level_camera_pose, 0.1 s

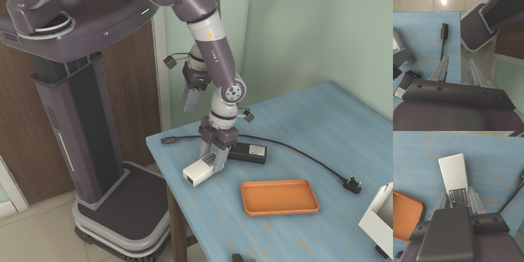R 41 639 601, -18 97 -17, -64 1 76, 47. L -26 567 773, -26 96 -6, -24 -1 97, 46. Camera 666, 0 66 75, 100 0 0
R510660400482597483436501576047 L494642443474596494476499597046

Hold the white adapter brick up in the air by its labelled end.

R510656399481597483435500576037 L493642443
